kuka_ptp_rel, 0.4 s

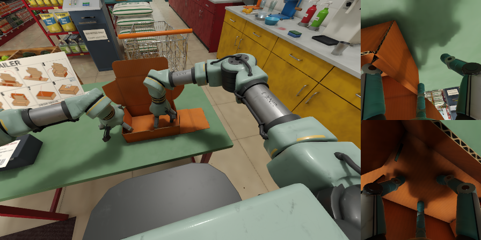R joints 90 14 -106 82 -114 87 134, 532 -36 17, 0 1 -100, 3 100 1, 74, tips 0 -45 146, 39 22 146, -39 22 146. L joints 83 38 -94 111 -150 93 155, 548 158 50, 41 -1 -91, -23 97 -11, 93, tips 0 54 146, 48 -29 147, -47 -26 147. Torso joints 317. Base. Camera 98 -19 547, 62 -16 -77, -25 -97 0

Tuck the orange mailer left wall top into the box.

R: GRIP(75.3)
R: SET_thumb({thumb_x 0.0, thumb_y 0.9, thumb_z 0.8})
R: SET_index({index_x 0.0, index_y 1.0, index_z 0.4})
L: PTP_REL {A1 1.24, A2 0.25, A3 -0.36, A4 -1.54, A5 3.91, A6 -1.26, A7 -7.38}
L: GRIP(79.1)
L: SET_index({index_x -1.0, index_y 2.5, index_z -1.0})
